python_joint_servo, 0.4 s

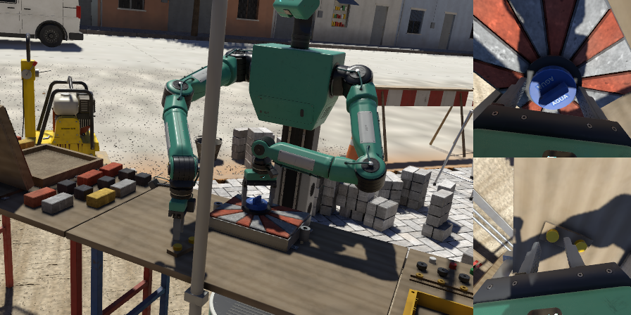R joints 78 8 -110 47 -85 66 -70, 737 -86 72, 0 -1 -100, -93 -36 0, 42. L joints 49 24 -87 116 -130 94 130, 377 23 80, 1 0 -100, 64 -77 0, 91. Torso joints 809. Base. Camera 1891 610 748, -87 -39 -30, -44 89 9
right.servo_j([1.363, 0.143, -1.914, 0.828, -1.482, 1.156, -1.230])
right.gripper.move(0.042)
left.servo_j([0.862, 0.413, -1.512, 2.030, -2.267, 1.642, 2.260])
left.gripper.move(0.091)
torso.move(0.809)
base.move(0.000, 0.000, 0.000)

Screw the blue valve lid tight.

right.servo_j([1.364, 0.144, -1.914, 0.832, -1.483, 1.156, -1.227])
left.servo_j([0.862, 0.412, -1.512, 2.031, -2.266, 1.644, 2.264])
left.gripper.move(0.072)
